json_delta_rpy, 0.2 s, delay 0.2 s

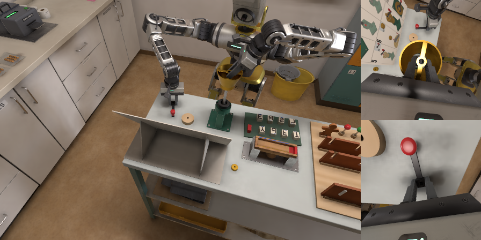R 447 -193 894, 0 0 -100, 49 -87 0, 22. L 421 67 1167, 10 -48 -87, -98 -22 1, 24. Base. Camera 1098 236 1713, -54 -32 -78, -49 87 -2

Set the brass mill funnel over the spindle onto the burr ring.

{"right": {"grip": 0.00}, "left": {"position": {"x": 0.2, "y": 0.0, "z": -25.5}, "rotation": {"roll": -0.2, "pitch": -0.4, "yaw": -0.5}, "grip": 0.00}}
